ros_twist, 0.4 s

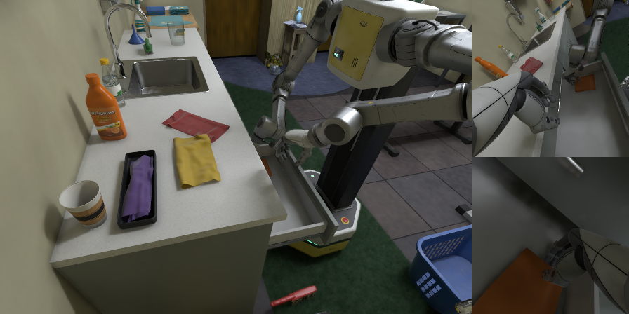R 498 -21 662, -11 0 -99, 99 1 -11, 15, tips 16 35 134, 24 66 136, 6 66 135, -11 66 131. L 463 293 972, 3 -5 -100, -45 89 -6, 30, tips 15 -27 134, 25 -73 135, 6 -74 135, -11 -74 131. Base. Camera 826 815 1505, -23 -72 -66, -96 28 3

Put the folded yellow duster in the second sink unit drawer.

right_twist: {linear: {x: 0.016, y: -0.001, z: -0.001}, angular: {x: 0.00, y: -0.15, z: 0.00}}
right_gripper: {position: 0.016}
right_thumb: {thumb_x: 0.000, thumb_y: 0.000, thumb_z: 0.000}
right_index: {index_x: 0.000, index_y: 0.000, index_z: 0.000}
right_middle: {middle_x: 0.000, middle_y: 0.000, middle_z: 0.000}
right_ring: {ring_x: 0.000, ring_y: 0.000, ring_z: 0.000}
left_twist: {linear: {x: 0.000, y: 0.000, z: 0.000}, angular: {x: 0.00, y: 0.00, z: 0.00}}
left_gripper: {position: 0.030}
left_thumb: {thumb_x: 0.000, thumb_y: 0.000, thumb_z: 0.000}
left_index: {index_x: 0.000, index_y: 0.000, index_z: 0.000}
left_middle: {middle_x: 0.000, middle_y: 0.000, middle_z: 0.000}
left_ring: {ring_x: 0.000, ring_y: 0.000, ring_z: 0.000}
cmd_vel: {linear: {x: 0.000, y: 0.000}, angular: {z: 0.000}}
